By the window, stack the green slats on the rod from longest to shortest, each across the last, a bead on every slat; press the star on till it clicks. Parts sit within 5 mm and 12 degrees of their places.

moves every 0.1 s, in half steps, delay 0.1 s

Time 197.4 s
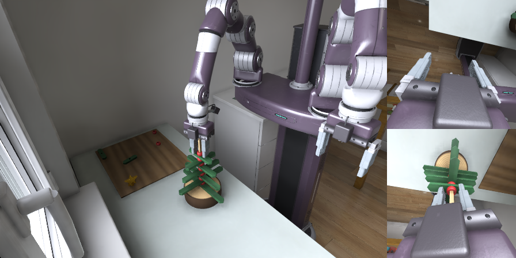C531 R499634430500600500416500554036e522522466 L589604375500600500441500580094e604499423

R467474477497504501500
R448474482495508504500
R424486508491516508500
R407500535485524510500
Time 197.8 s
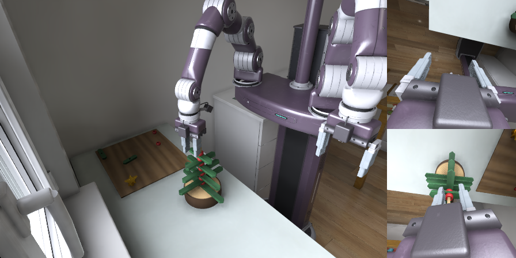C531 R485630428496600495421500561036e518522468 L589604374500600500441500580094e604499423

R399508549483528513500
R395510551484528516500
R397510552486528517500
R397510552487526518500e454508529 Le500502500
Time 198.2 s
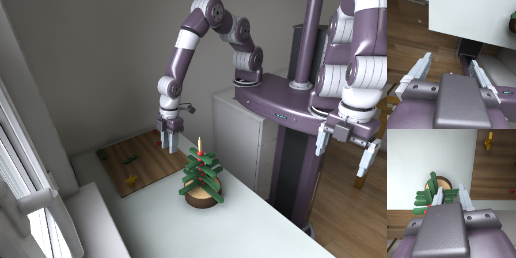C531 R463633438484598486435500576036e508524475 L589604375500600500441500580094e604499423

R397510552487526518500
R398510555487524518500
R400510556489524519500
R398510555491522520500
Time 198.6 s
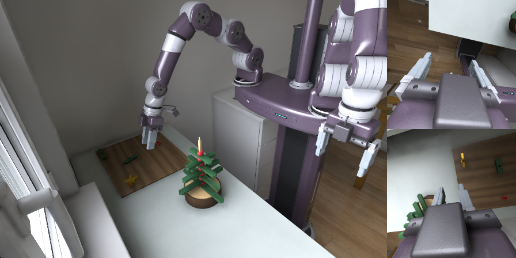C531 R441635449469593482450500587036e499528482 L589604375500600500441500580094e604499423

R398510555491520520500
R398508555491520520500
R398508555491520520500
R397508557493520521500
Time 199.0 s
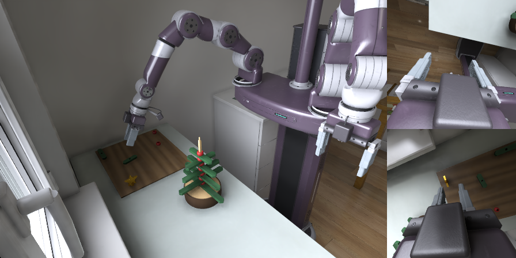C531 R421638459456588482461500592036e490535488 L589604375500600500441500580094e604499423

R397508557493518521500
R397508557493516521500
R396506558493516521500
R399506558494514522500
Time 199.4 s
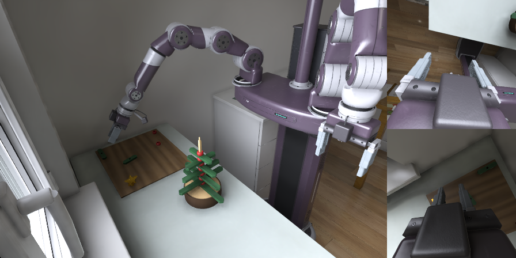C531 R399640470442580484473500596036e482547494 L589604375500600500441500580094e604499423

R399510558494514522500
R399510558496514523500
R410512550495512520500
R426512541497508517500
